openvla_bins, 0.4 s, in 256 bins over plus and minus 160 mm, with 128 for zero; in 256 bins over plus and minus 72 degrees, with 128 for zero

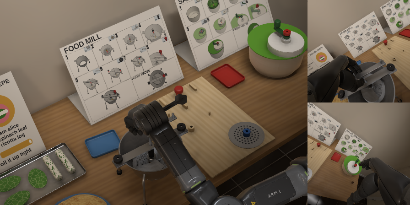R 513 -283 1548, 6 71 70, -41 -62 67, 96, tips 15 -12 123, 21 106 124, 4 106 125, -13 107 122, -28 104 102. L -12 82 1519, 18 59 78, 51 62 -59, 14, tips 15 -32 124, 21 -61 125, 3 -61 125, -12 -56 121, -27 -57 110. Base. Camera 1350, -6 -71 -70

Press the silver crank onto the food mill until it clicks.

128 128 128 128 128 128 255 128 128 128 128 128 128 128 128 128 128 128 128 128 128 128 128 132 133 125 125 128 0 128 128 128 128 128 128 128 128 128 128 128 128 128 128 128 128 128 128
